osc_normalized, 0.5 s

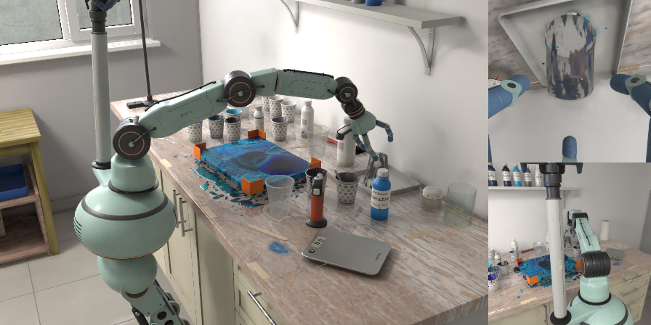R 768 -259 1058, 49 -13 -86, 63 74 25, 95, tips 0 -56 147, 49 28 147, -48 28 147. Base. Camera -392 -1645 1800, 39 83 -41, 90 -44 -2

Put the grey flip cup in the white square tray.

[-0.060, 0.009, 0.300, 0.000, 0.000, 0.000, -0.35, 0.000, 0.000, 0.000, 0.000, 0.000, 0.000, 0.000, 0.000, 0.000, 0.000, 0.000, 0.000]
